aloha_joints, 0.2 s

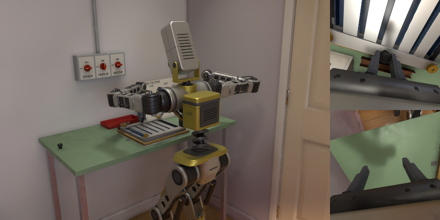R joints 102 103 -89 136 -83 101 34, 247 -379 128, 0 0 -100, 2 100 0, 80. L joints 85 8 -86 75 85 -92 -109, 476 -15 69, 0 0 -100, -6 100 0, 24. Torso joints 386. Base. Camera -1091 1068 652, 75 -61 -27, -64 -77 -3
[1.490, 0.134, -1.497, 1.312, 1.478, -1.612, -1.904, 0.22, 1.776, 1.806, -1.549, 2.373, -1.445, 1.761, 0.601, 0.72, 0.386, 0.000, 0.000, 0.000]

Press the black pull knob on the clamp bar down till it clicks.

[1.479, 0.133, -1.528, 1.304, 1.477, -1.577, -1.847, 0.00, 1.774, 1.800, -1.552, 2.367, -1.446, 1.760, 0.600, 0.72, 0.386, 0.000, 0.000, 0.000]
